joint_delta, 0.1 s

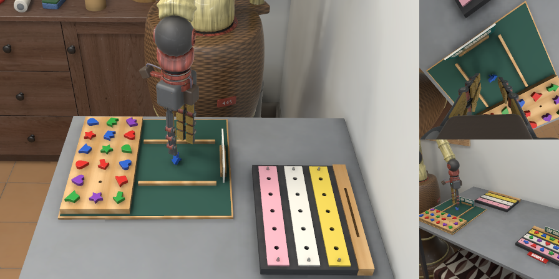R joints 28 10 35 100 0 35 -69, 470 -234 70, -1 1 -100, 65 -76 -1, 45. Torso joints 268. Base. Camera 1393 -511 871, -72 28 -64, 35 94 1

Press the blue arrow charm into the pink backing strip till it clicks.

R502500501500501495402500 B500500500
